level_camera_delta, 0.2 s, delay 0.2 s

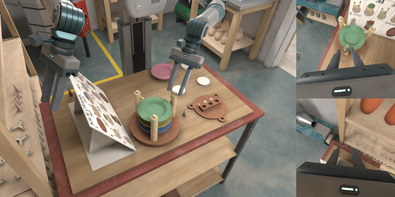R -306 479 468, -35 86 -37, -73 0 69, 44. L 110 625 682, -29 87 -41, -83 -2 56, 41. Base. Camera 1640, 0 70 71, 100 1 0

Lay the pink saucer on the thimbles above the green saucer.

R501500500500500500500 L522509592524500520494 B500500500
